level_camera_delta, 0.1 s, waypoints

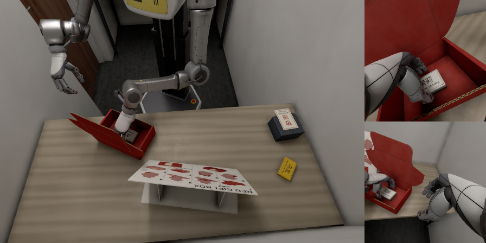R -480 670 559, 32 94 -11, -35 1 -94, 49, tips 13 18 134, 25 84 136, 6 83 135, -11 84 131. L -293 851 410, -9 100 5, 40 -1 91, 69, tips 12 -8 134, 25 -93 136, 6 -93 135, -11 -94 132. Base. Camera 899, -1 88 48, 100 1 0

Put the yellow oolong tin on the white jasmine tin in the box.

R500500500500501501501t499500500i500500500m500500500r500500500 L516435497506500514506t499504500i500496500m500495500r500496500 B500500500
